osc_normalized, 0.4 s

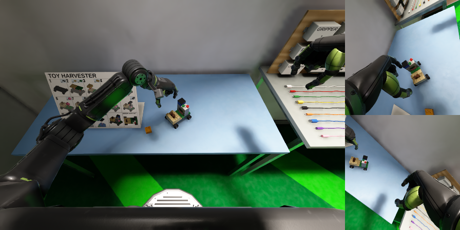R 401 -359 1173, -1 0 -100, 99 17 -1, 27, tips 15 17 124, 15 76 125, 6 43 74, -10 41 66, -21 39 60. L 516 23 950, 1 -1 -100, -62 79 -2, 48, tips 15 -4 124, 15 -89 124, 6 -44 74, -10 -40 67, -21 -39 59. Base. Head 0 54. Camera 96 -2 1419, 59 0 -81, 0 -100 0

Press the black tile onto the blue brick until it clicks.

[0.000, 0.000, 0.000, 0.000, 0.000, 0.000, 0.43, 0.000, 0.000, 0.000, 0.000, 0.000, 0.000, 0.000, 0.000, 0.000, 0.000, 0.000, 0.000, 0.000, 0.000, 0.000, -0.179, 0.172, 0.074, 0.000, 0.004, -0.011, 0.01, 0.000, 0.000, 0.000, 0.000, 0.000, 0.000, 0.000, 0.000, 0.000, 0.000, 0.000, 0.000, 0.000, 0.000, 0.000, 0.000, 0.000, 0.000, 0.000, 0.000]
